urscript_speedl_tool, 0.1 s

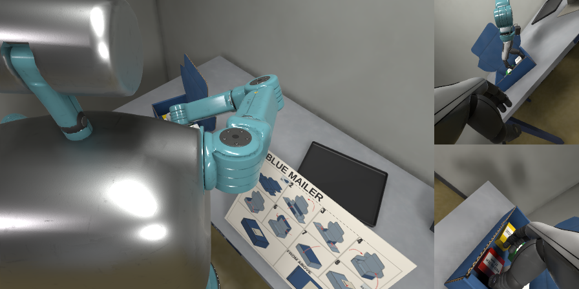R -151 787 681, 9 99 5, -45 -1 89, 57, tips 15 11 125, 21 83 125, 4 83 125. L -436 699 557, 1 98 19, -74 14 -66, 36, tips 15 -21 124, 21 -73 126, 4 -72 125. Base. Camera 1622, 1 79 62, 100 -1 0

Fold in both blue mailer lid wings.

speedl(in_tool([-0.001, -0.031, -0.168, 0.00, 0.00, 0.00]), a=5) # right
rq_move(103) # right
set_thumb([0.000, 0.000, 0.000]) # right
set_index([0.000, 0.000, 0.000]) # right
set_middle([0.000, 0.000, 0.000]) # right
speedl(in_tool([0.000, 0.000, 0.000, 0.00, 0.00, 0.00]), a=5) # left
rq_move(159) # left
set_thumb([0.000, 0.000, 0.000]) # left
set_index([0.000, 0.000, 0.000]) # left
set_middle([0.000, 0.000, 0.000]) # left
set_base([0.000, 0.000, 0.00])
